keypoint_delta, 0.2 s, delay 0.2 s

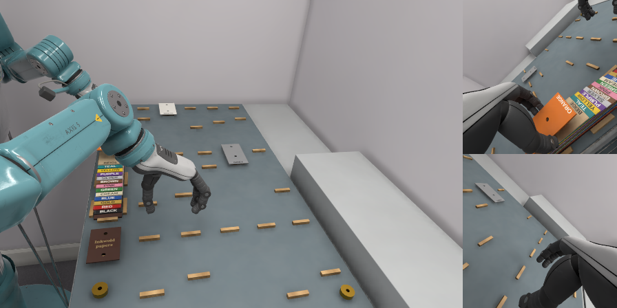R -67 409 464, 0 100 0, 97 0 24, 65, tips 16 7 124, 22 87 126, 4 87 125. L -259 423 713, 0 100 0, -97 0 -26, 52, tips 16 -14 125, 21 -80 125, 5 -81 125. Base. Camera 512, 5 52 85, 99 -10 0

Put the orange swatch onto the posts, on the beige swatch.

R500500500496500499504500501t500500500i500500500m500500500 L500501493515501520486499511t500490499i500505500m500504499
